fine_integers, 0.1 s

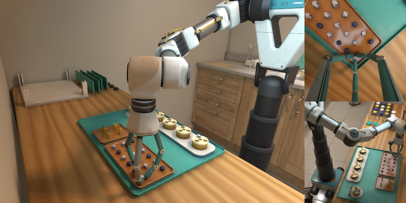R 655 -6 23, 0 0 -100, -24 97 0, 14, tips 0 -13 199, 12 7 200, -12 7 200. Base. Camera 901 370 414, -55 -76 -35, -82 57 4
65486,-590,2347,3861,-31171,-43,1409,0,-1331,19940,1179,659,19980,-1170,677,19970,0,0,0

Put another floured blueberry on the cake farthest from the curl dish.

65428,-675,2149,3869,-31175,-39,0,0,-831,19940,679,359,19980,-670,377,19970,2,-3,0
